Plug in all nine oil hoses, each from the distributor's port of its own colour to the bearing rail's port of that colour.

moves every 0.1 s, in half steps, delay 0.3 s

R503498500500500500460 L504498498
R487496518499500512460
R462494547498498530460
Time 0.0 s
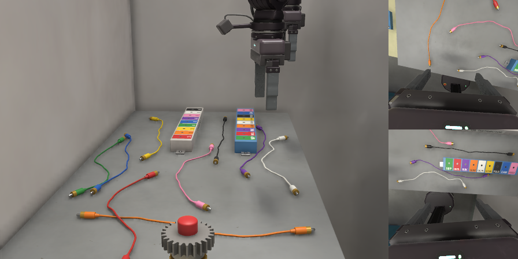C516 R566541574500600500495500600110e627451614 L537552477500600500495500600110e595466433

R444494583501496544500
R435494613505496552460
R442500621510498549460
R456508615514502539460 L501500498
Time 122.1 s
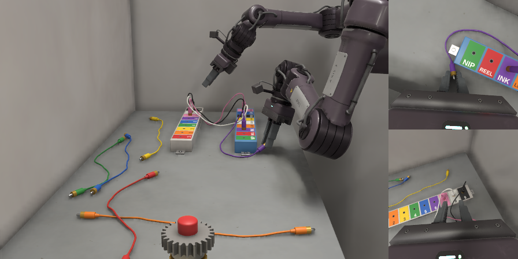C516 R510573645443579523536500593027e621521653 L552603563470595493479501598014e570569478

L516514453500514500500
L509514470500510500500
L503512485500506500500
L502508494
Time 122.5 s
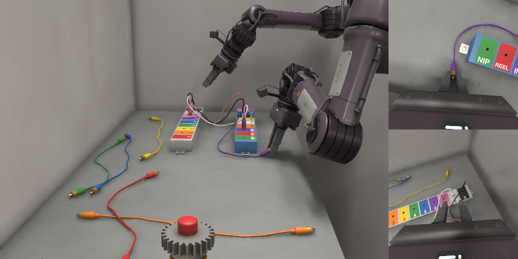C516 R510573645443579523536500593027e621521653 L555605553469595497491500600013e571567465

hold
hold
hold
L501500498500500500514
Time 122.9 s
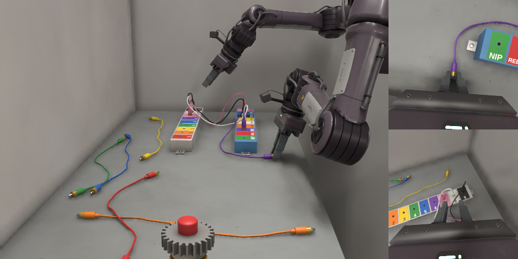C516 R510573645443579523536500593027e621521653 L556607549469595499496500600013e571565459

hold
hold
hold
hold
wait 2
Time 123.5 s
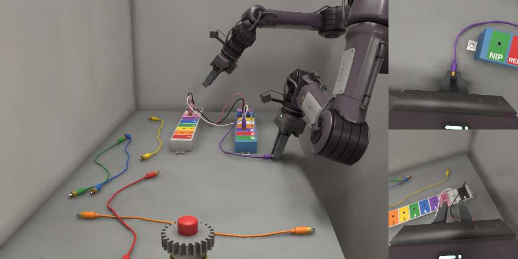C516 R510573645443579523536500593027e621521653 L556608549469595499496500600025e571565460

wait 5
L501480498
L501462498
L501460498
L501466498
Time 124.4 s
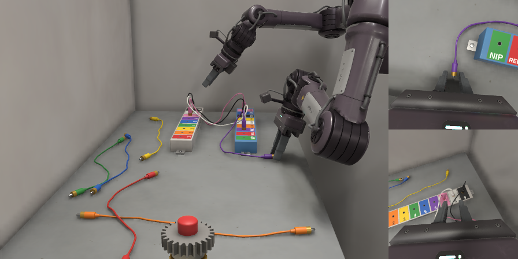C516 R510573645443579523536499593027e621521653 L556608549469595499496500600027e571565460

L501480498
L501492498
hold
hold
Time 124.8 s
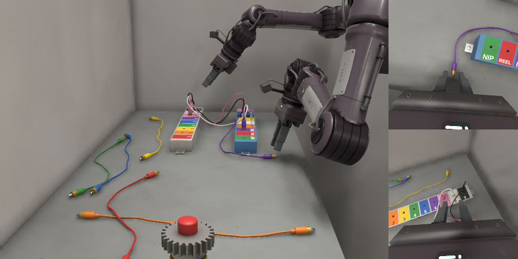C516 R510573645443579523536500593027e621521653 L556599549469595499496500600027e572566461

hold
L499498519511508505500
L496498541524518512500
L494496557532526513500
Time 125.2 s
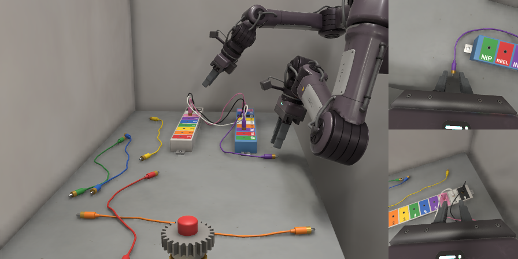C516 R510573645443579523536500593027e621521653 L556599549469595499496500600027e572566461

L499496565538532512500
L506496568539538510500
L515496566537542506500
L522494559534542500500e520500478
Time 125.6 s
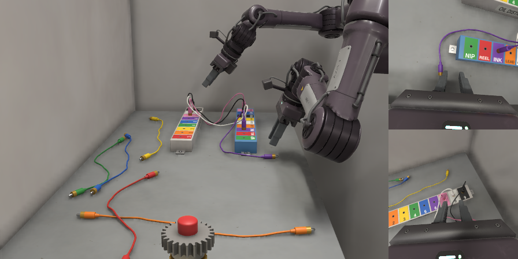C516 R510573645443579523536500593027e621521653 L555598559463591521512482598027e567563459

L528494551529544496500e544512482
L532496542523544492500e548518497
L534498531516544487500e530518513
L532498517508544481500e501514530
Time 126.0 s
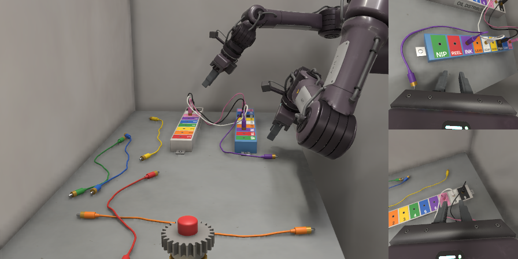C516 R510573645443579523536499593027e621521653 L558598573473580554540459582027e563560454

L527498507501542481500
L522496496493538478500
L519496487484536477500
L512496476477534477500e420478561
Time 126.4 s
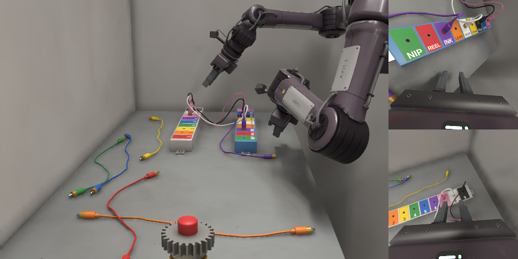C516 R510573645443579523536500593027e621521653 L565597579505575566560445558027e568563458

L505496469473530476500e402456556
L495498462466522476500e396438551
L487496456460518477500e388414548
L476496451454512478500e389392547
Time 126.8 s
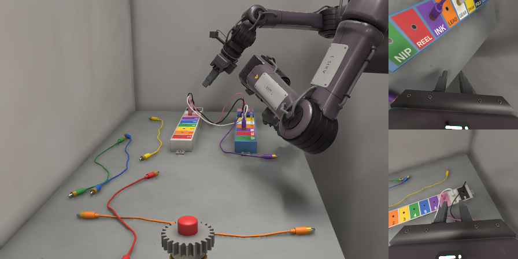C516 R510573645443579523536499593027e621521653 L568596575534580550563442551027e553559470

L466496447451504480500e404380550
L461496448448496483500e425382555
L458496449445490484500e445390561
L457496453445484484500e462402564
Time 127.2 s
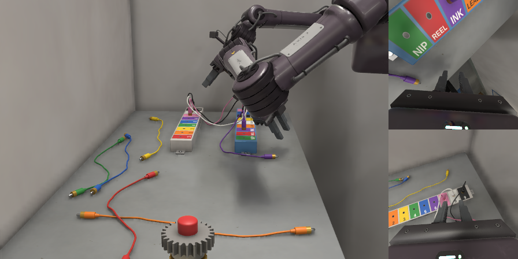C516 R510573645443579523536499593027e622521653 L563596565551584519559450564027e530538480

L454496458446478487500e479414566
L456496465449472489500e490430564
L463496472457470492500e496446558
L472496480466476496500e503466544
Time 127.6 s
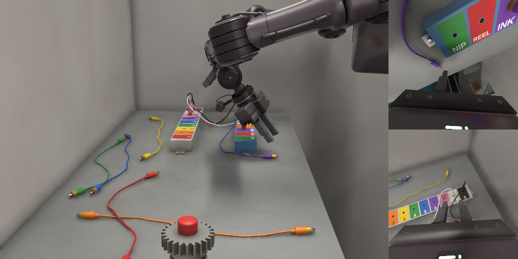C516 R510573645443579523536499593027e622521653 L554595555561579491545475586027e521516492

L480496486478484497500e504480537
L491498491487490498500e504486525
L499498494e502490514
Le501496508
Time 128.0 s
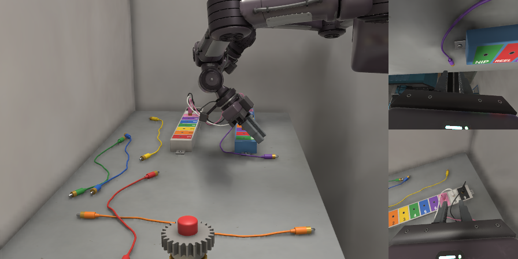C516 R510573645443579523536499593027e622521653 L546595551567573483527498596027e521508501

hold
hold
hold
hold
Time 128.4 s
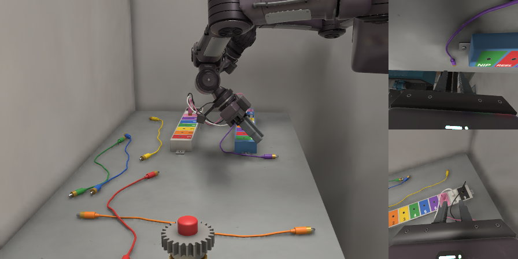C516 R510573645443579523536499593027e622521653 L546595551567572483525500597027e521506502

hold
L502500497
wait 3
L516516494500494500500e500508493
L530532489500486500500e496516475
L534540487500484500500e497520473
L530538489501486498500e499528480
L522532493
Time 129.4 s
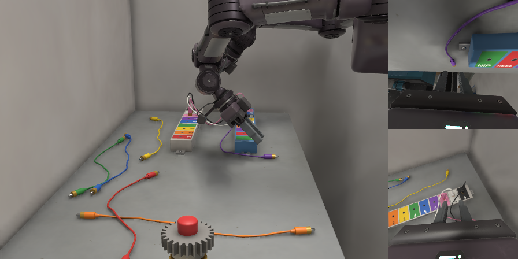C516 R510573645443579523536500593027e622521653 L547596551567572484524500597027e521507501

L512524496502496501500
L506514499
L504508498
hold
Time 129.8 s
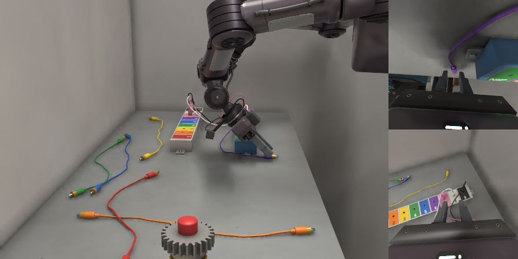C516 R510573644443579523536499593027e622521653 L553605549569571490514500599027e521512495

hold
hold
L502500497500500500473
hold
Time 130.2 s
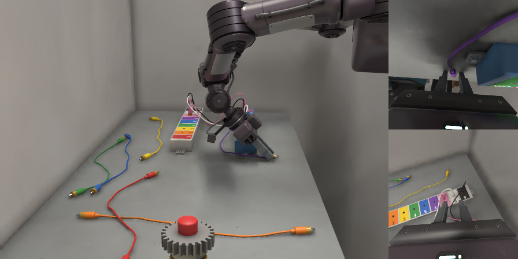C516 R510573645443579523536500593027e622521653 L554607549569572491513500599027e521513494

hold
hold
hold
hold
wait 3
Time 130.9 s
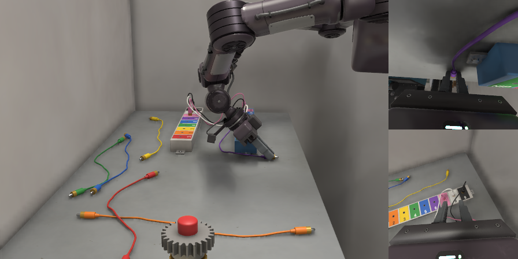C516 R510573644443579523536499593027e622521653 L554607549569572491513500599013e521513494

L498474506504502501500
L491444516510504502500
L482418526521508505500
L476406534531512507500
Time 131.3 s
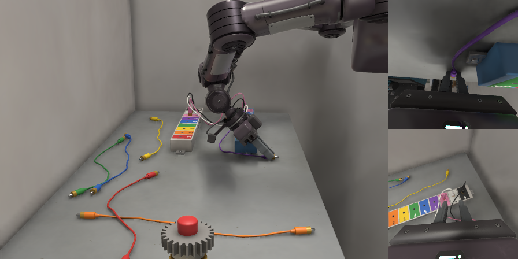C516 R510573645443579523536499593027e622521653 L554605549569572491514499599013e521513494

L471406545544518511500e491444474
L467412555553524515500
L459428566557528520500
L452448576557528523500
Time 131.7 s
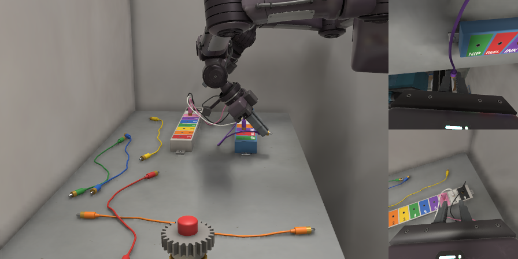C516 R510573645443579523536499593027e622521653 L548586557564577502524477594013e519502488

L444470587557528527500
L440488592554528531500
L437496597551530536500e500492539
L436498599548530539500e502494546
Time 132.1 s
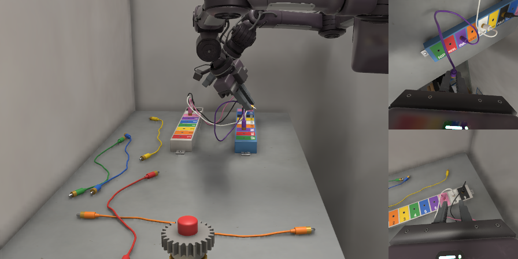C516 R510573645443579523536499593027e622521653 L537574574553581524549448570013e519496486

L437498600547528540500e502500546
L437500597545528544500e504506547
L433500595543528547500e506508551
L432500594542526549500e512510552
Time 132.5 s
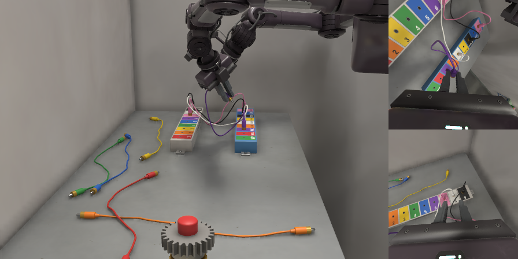C516 R510573645443579523536500593027e622521653 L523574596538581544577446535013e519495495

L428502586538524551500
L426506575533522550500
L434518559526518543500
L447532541518512534500
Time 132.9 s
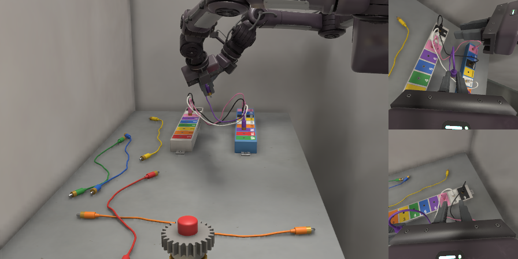C516 R510573645443579523536499593027e622521653 L508574617520576562596472503013e522496505

L467548523511506522500
L484560509506504512500
L496558499
L501548496
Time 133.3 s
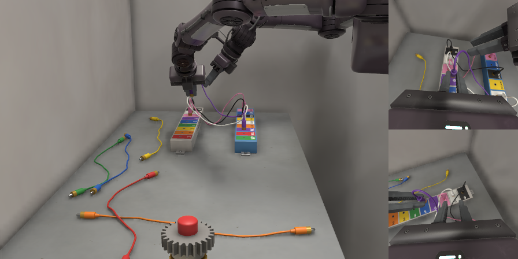C516 R510573645443579523536500593027e622521653 L496579627509570570599497490013e524501512

L503532495
L502516497
L502504497
hold
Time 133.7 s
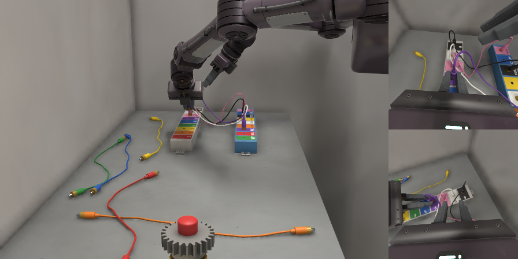C516 R510573645443579523536500593027e622521653 L495591628508569571599500489013e527511517

hold
hold
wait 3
L501496496
hold
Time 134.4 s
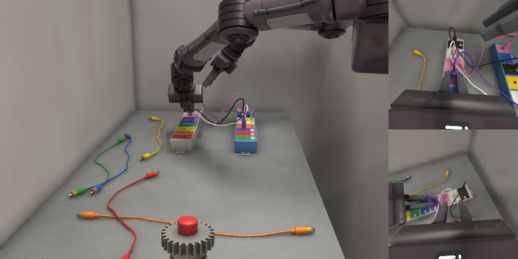C516 R510573645443579523536500593027e622521653 L495592628508570571599500489013e527511517

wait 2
L501504496
L499510494
L500512493
L502510494
L502512494
L502512494
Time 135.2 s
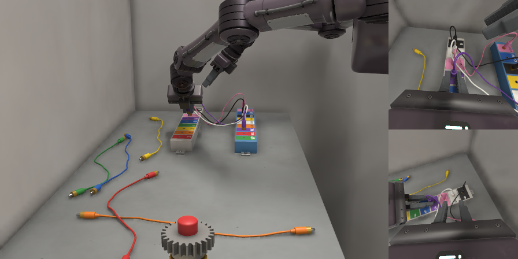C516 R510573645443579523536500593027e622521653 L495593628508570571599500489013e528512518

L502510494
hold
hold
L501510491
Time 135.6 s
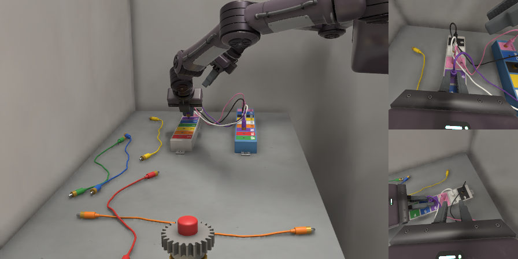C516 R510573645443579523536500593027e622521653 L495595628508569572599500489013e528514518

L503516492497498500500
L503518492494498501500
L503518492
hold
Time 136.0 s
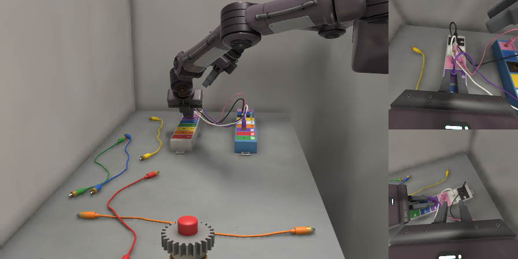C516 R510573645443579523536500593027e622521653 L495596628508569572599500489013e529515518

hold
L503504492498500499500
L503494495
hold
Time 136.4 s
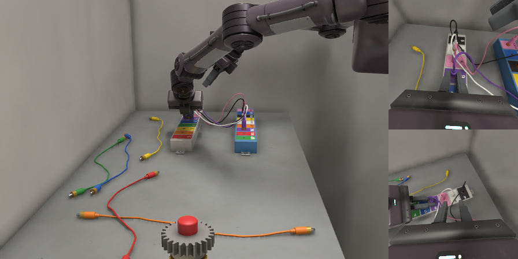C516 R510573645443579523536500593027e621521653 L495597628507569572599500489013e529516519

L503492495500500500500
hold
hold
L503494495502500501514
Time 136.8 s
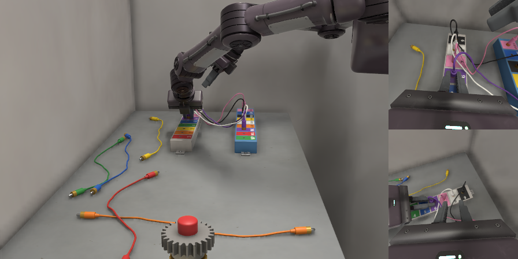C516 R510573645443579523536500593027e622521653 L495597628508570571599500489013e529515519

L503496495
hold
hold
hold
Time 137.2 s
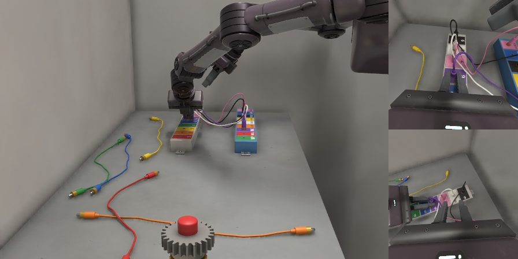C516 R510573645443579523536500593027e622521654 L495597628507570571599500490013e529515518

L501500496
hold
hold
hold
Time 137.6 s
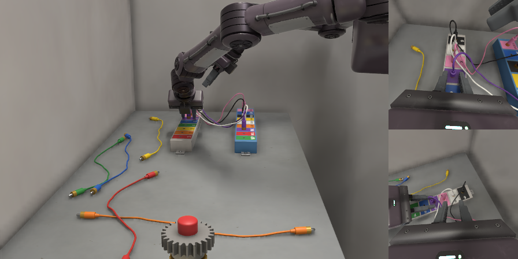C516 R510573645443579523536500593027e622521653 L495597628507569572599500490027e529515518

L500474478e487478484
L500450461502500501500
L496432453508502506500
L501428454512504511500
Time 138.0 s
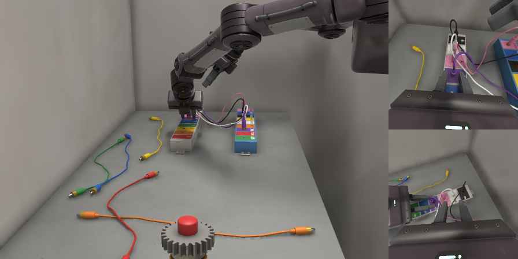C516 R510573645443579523536500593027e622521653 L495595627508570572599500489027e527513517

L501432460516502516500
L502446465519502521500e485478434
L498468462519498525500e490490442
L490484451517494529500e494500439
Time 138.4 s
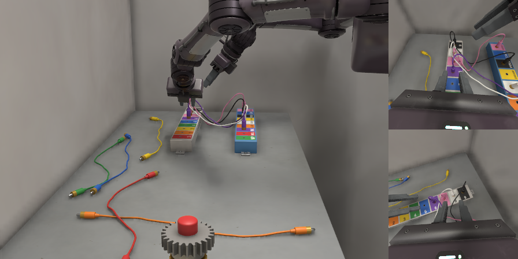C516 R510573644443579523536499593027e622521653 L494581618503564577599509489027e520504500

L482500439513490531500e498506437
L475506431508486530500e500504444
L471512423503484531500
L467512418498482530500
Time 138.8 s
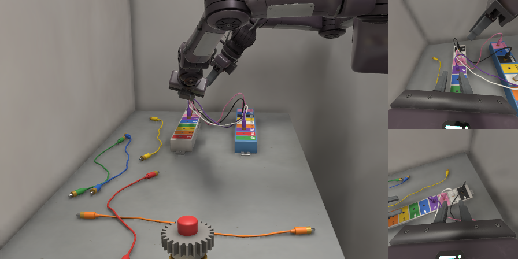C516 R510573645443579523536500593027e622521653 L492577608487553584595531495027e519502485

L463510410492480529500
L459510405488478528500e510510444
L457510397483476527500e513510443
L459512388477476526500e517510441
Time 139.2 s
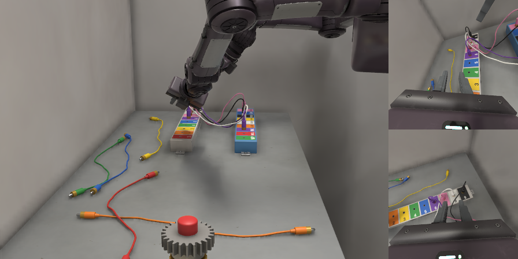C516 R510573645443579523536500593027e622521653 L484580590464549579585552506027e520502472

L456508381470476523500e520500441
L459512374465476519500e520492448
L462510366462478515500
L464510360459478510500e526492450
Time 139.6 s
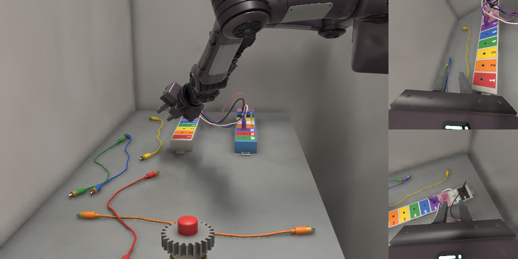C516 R510573644443579523536499593027e622521653 L475582565442552562572569510027e524503457

L467512355455478508500
L472510351453480504500
L477510345451482500500
L482512341452482496500e521486471
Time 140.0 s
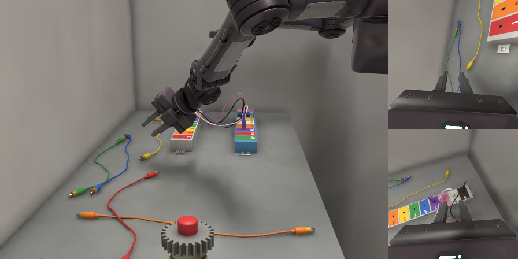C516 R510573644443579523536499593027e622522653 L467585535428561534565576498027e530501445

L490512339451484490500
L498510335449484486500
L503510336449486482500
L507510336453488477500
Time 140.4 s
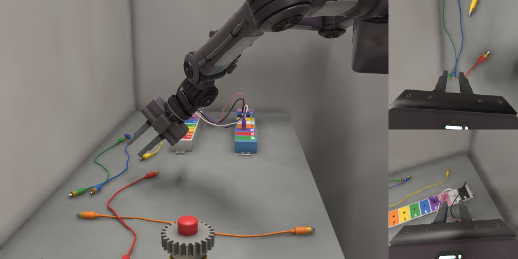C516 R510573644443579523536499593027e622521653 L463587501428570501568570479027e537498436

L512512340457488475500e507494493
L518512342458488473500e505500493
L521514351457490470500e498508503
L528524363461490468500
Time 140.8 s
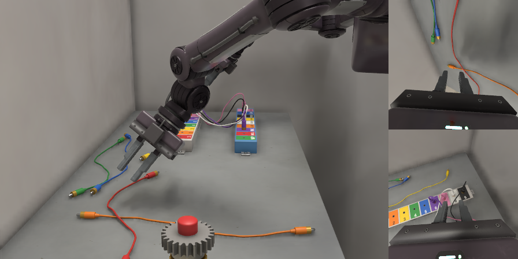C516 R510573644443579523536499593027e622521653 L464590465441575469580548464027e541498431

L529528386469492468500
L530528411473494469500
L525524440480496476500
L519518459487496484500
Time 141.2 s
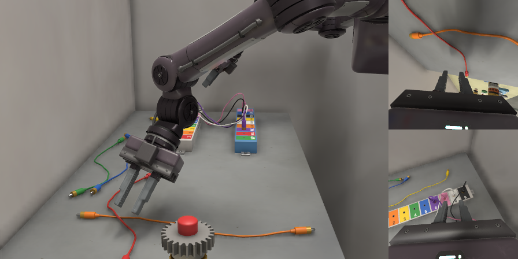C516 R510573644443579523536499593027e621521653 L469595435462574445590517460027e541500431

L513510478494498491500
hold
L503498500
hold
